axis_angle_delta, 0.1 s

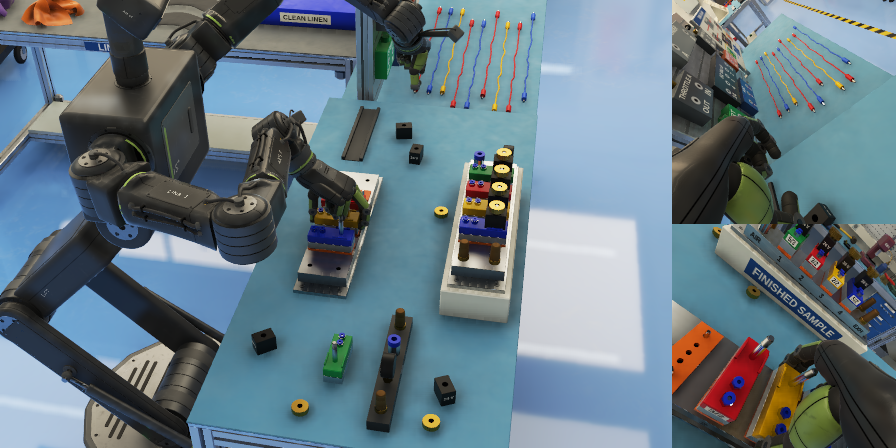R 410 -31 56, 2 1 -100, 100 0 2, 77, tips 15 0 124, 24 92 125, 7 92 125, -10 43 56, -22 42 51. L 508 389 131, 0 3 -100, -3 -100 -3, 24, tips 17 -20 106, 16 -74 107, 7 -44 74, -10 -40 66, -21 -39 60. Base. Camera 722 -1369 1122, -18 77 -62, 98 21 -3

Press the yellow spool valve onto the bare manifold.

right position: 0.0 0.0 0.0; rotation: -0.05 1.00 -0.07 0.6; gripper: 6.2; thumb: 0.1 3.6 -0.4; index: -0.1 -1.7 0.0; middle: 0.0 -1.8 -0.2; ring: 0.0 -0.1 0.0; little: 0.1 0.0 0.1
left position: 0.0 0.0 0.0; thumb: 0.0 0.0 0.0; index: 0.0 0.0 0.0; middle: 0.0 0.0 -0.1; ring: 0.0 0.0 0.0; little: 0.0 0.0 -0.1
base: 0.0 0.0 0.0
